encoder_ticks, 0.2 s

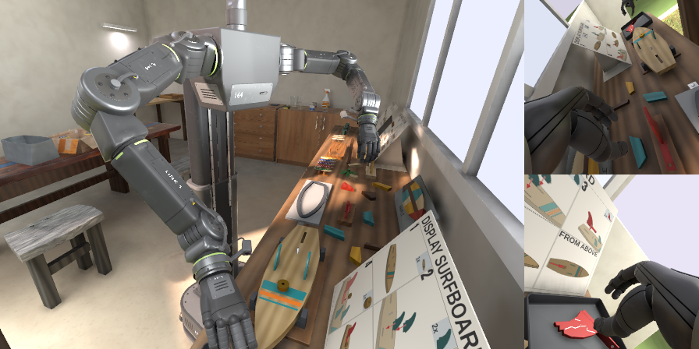R joints 60 63 -110 81 -22 -44 133, 556 -472 122, 42 -19 -89, 81 -36 46, 35, tips 13 15 105, 20 63 106, 5 63 105, -9 34 55, -19 34 49. L joints 95 72 -122 118 85 -29 -9, 433 233 228, -3 0 -100, -61 79 2, 30, tips 12 -18 104, 18 -61 106, 3 -61 106, -10 -61 102, -23 -63 92. Torso joints 900. Base. Camera 737 -643 517, -61 69 -39, 75 66 2
2735,2767,800,2973,1799,1548,3556,35,13,15,105,20,63,106,5,63,105,-9,34,55,-19,34,49,3124,2864,662,3386,3015,1713,1950,30,12,-18,104,18,-61,106,3,-61,106,-10,-61,102,-23,-63,92,900,0,0,2048

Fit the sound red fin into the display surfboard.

2816,2838,772,3082,1842,1666,3427,35,12,15,105,20,63,106,5,63,105,-9,34,55,-18,34,49,3066,2816,721,3297,3295,1648,1530,30,12,-18,105,18,-61,106,3,-61,106,-10,-61,102,-23,-63,92,899,0,0,2048
